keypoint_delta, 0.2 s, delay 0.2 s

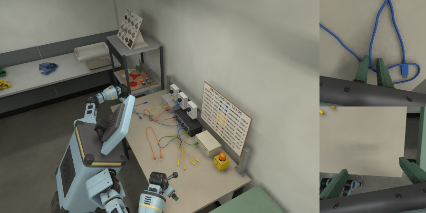R 3 1162 663, 26 94 22, 65 0 -76, 110. L -366 1290 1613, 4 100 -4, -65 0 -76, 18. Base. Camera 1310, -3 63 78, 100 4 0

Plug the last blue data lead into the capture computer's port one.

R500500500 L522461486501500500501500500 B500500500
